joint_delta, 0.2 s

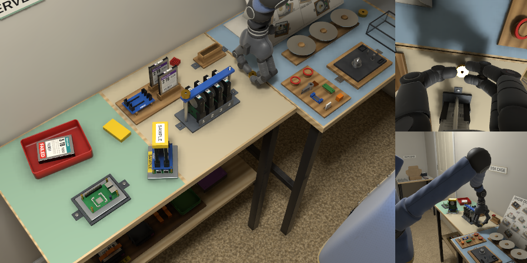R joints 129 20 -127 111 -57 26 -11, 704 -52 26, 0 0 -100, -99 -14 0, 14, tips 0 -19 158, 15 17 160, -15 17 160. Torso joints 444. Camera -95 732 1170, 50 -36 -79, -58 -81 0

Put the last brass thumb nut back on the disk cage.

R539493487497514537321487t500513493i500487493m500487493
